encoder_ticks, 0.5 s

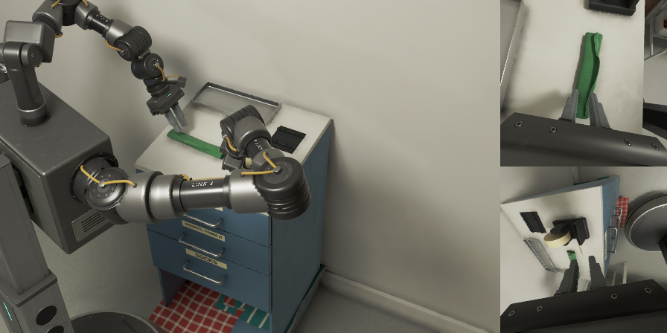R joints 115 58 -107 135 -54 1 54, 455 -226 158, 29 43 -86, -83 -33 -44, 20. L joints 101 31 -115 110 -41 2 93, 519 94 55, 11 -46 -88, -97 -24 0, 20. Torso joints 728. Base. Camera -454 -1250 1441, 50 53 -69, 71 -70 -2
3358,2705,825,3581,1430,2056,2657,20,3203,2397,742,3303,1586,2068,3105,20,728,0,0,2048

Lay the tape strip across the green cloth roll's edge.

3358,2707,826,3580,1431,2056,2655,26,3203,2395,743,3303,1585,2067,3107,50,728,0,0,2048
